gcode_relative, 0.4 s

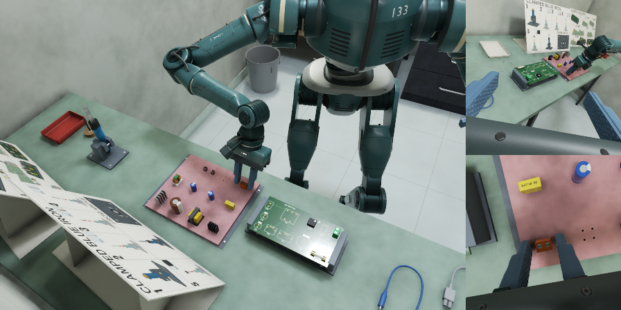R 418 -279 815, 28 -12 -95, -34 -94 1, 32. L 424 218 1039, 37 -90 -24, -91 -40 10, 110. Base. Camera 970 -136 1562, -64 -19 -74, -20 98 -8

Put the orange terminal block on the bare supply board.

T1 G91 G1 X0.2 Y0.1 Z-4.0
